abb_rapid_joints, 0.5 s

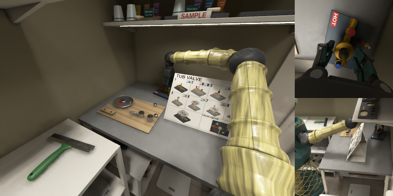R joints 135 53 30 71 121 80 -19, 803 -643 88, 0 0 -100, 35 -93 0, 63. Torso joints 463. Base. Head -30 31. Camera 128 -47 495, 74 -43 -52, -51 -86 0
MoveAbsJ [135.0,52.7,30.3,70.9,121.1,80.3,-19.1], vmax, fine, tool0;
g_MoveTo 62.8;
Set_torso [463.5];
Set_base [0.0,0.0,0.0];
Set_head [-30.4,31.0];

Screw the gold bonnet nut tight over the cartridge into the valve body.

MoveAbsJ [132.6,54.8,35.3,71.1,117.6,81.9,-62.7], vmax, fine, tool0;
